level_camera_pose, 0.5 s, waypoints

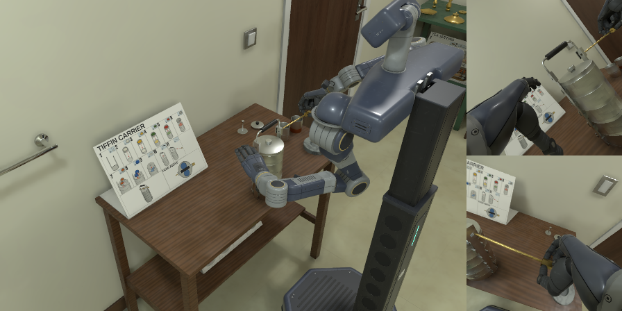R 291 1007 1535, -25 94 -24, -68 1 73, 3, tips 17 34 106, 18 59 107, 7 45 62, -10 43 56, -22 42 51. L 63 1033 1241, -25 74 62, 28 67 -69, 96, tips 15 28 114, 21 -121 115, 4 -122 116, -13 -122 112, -28 -118 91. Base. Camera 1255, 0 62 79, 100 0 0
R573752634475594476432501573003t500500500i500500500m500500500r500500500l500500500 L516758560475574562528567431096t500500500i500500500m500500500r500500500l500500500 B500500500

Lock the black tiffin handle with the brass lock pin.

R574752635475594476432501573000t501508496i502491495m500499501r500500501 Ll501500500
